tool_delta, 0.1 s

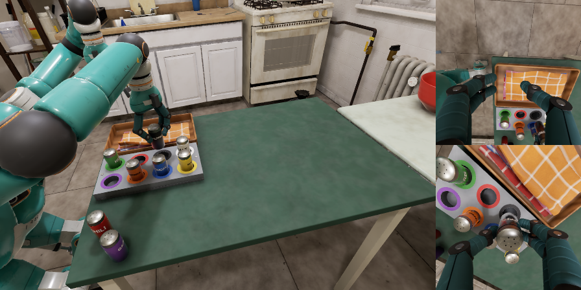R -206 366 536, -1 100 0, 56 1 83, 30, tips 0 -23 145, 12 24 146, -12 23 146. L -392 301 744, 0 100 0, 98 0 20, 40, tips 0 29 145, 12 -28 147, -12 -28 146. Base. Camera 480, -4 61 79, 100 6 0

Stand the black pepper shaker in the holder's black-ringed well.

R501501516500500500485t500512496i500489497m500489497 L500500500500500500501t500500500i500500500m500500501 B500500500
